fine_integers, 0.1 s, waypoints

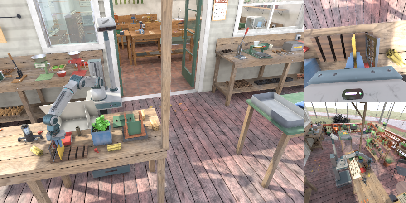R 683 -250 102, 0 -1 -100, 0 -100 1, 7. Base. Camera 1790 224 1034, -85 16 -51, 20 98 -3
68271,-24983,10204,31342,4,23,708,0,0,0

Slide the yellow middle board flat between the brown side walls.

68285,-24997,12916,31446,-143,67,50,-7,0,10
